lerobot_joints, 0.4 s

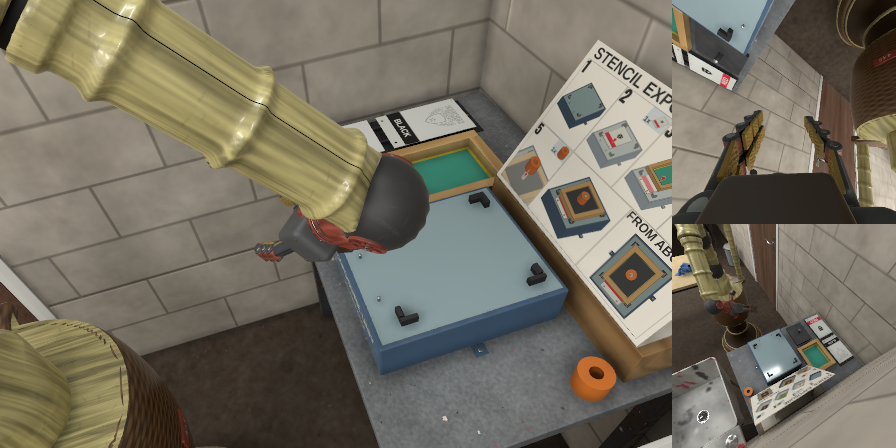R joints 14 11 17 109 39 78 14, 447 70 311, -25 69 -68, -79 -55 -26, 66. Torso joints 244. Base. Camera 400 -399 800, 18 66 -73, 93 -35 -9
{"j1.pos": 14.2, "j2.pos": 10.6, "j3.pos": 17.4, "j4.pos": 108.6, "j5.pos": 38.6, "j6.pos": 77.9, "j7.pos": 14.3, "grip.pos": 50, "t1.pos": 244.3, "forward.pos": 0.0, "left.pos": 0.0, "turn_left.pos": 0.0}

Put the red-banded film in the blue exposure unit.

{"j1.pos": -5.3, "j2.pos": 10.2, "j3.pos": 16.1, "j4.pos": 105.6, "j5.pos": 22.0, "j6.pos": 68.2, "j7.pos": 20.1, "grip.pos": 10, "t1.pos": 244.3, "forward.pos": -0.1, "left.pos": -0.2, "turn_left.pos": 0.0}
